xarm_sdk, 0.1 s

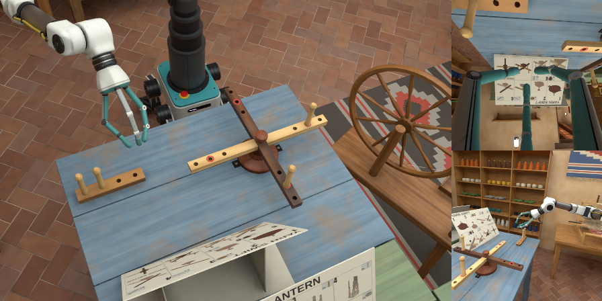R 672 -377 196, 76 10 -64, 21 90 39, 34, tips 0 -23 200, 20 12 200, -20 11 200. Base. Camera 1384 -469 1187, -50 25 -83, 38 92 5
arm.set_servo_cartesian([671.9, -377.4, 196.4, 148.6, 41.7, 144.6])
arm.set_gripper_position(163)
arm.move_thumb(0.0, -23.0, 199.5)
arm.move_index(20.2, 11.8, 199.8)
arm.move_middle(-20.1, 11.5, 199.7)
base.move(0.0, 0.0, 0.0)

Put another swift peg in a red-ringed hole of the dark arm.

arm.set_servo_cartesian([657.0, -443.4, 178.7, 149.2, 41.7, 142.5])
arm.set_gripper_position(164)
arm.move_thumb(0.0, -22.6, 199.3)
arm.move_index(20.3, 11.8, 199.9)
arm.move_middle(-20.2, 11.0, 199.6)
base.move(0.0, 0.1, 0.0)
